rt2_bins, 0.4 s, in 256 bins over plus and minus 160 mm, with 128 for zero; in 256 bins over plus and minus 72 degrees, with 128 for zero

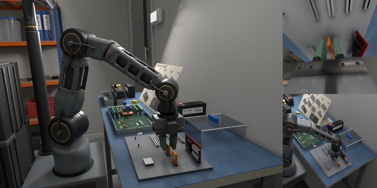R 390 -180 45, 0 0 -100, 100 -4 0, 23. Base. Camera 152 -783 362, 24 95 -21, 97 -25 -3

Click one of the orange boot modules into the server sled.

0 128 128 128 128 128 128 254 128 128 128
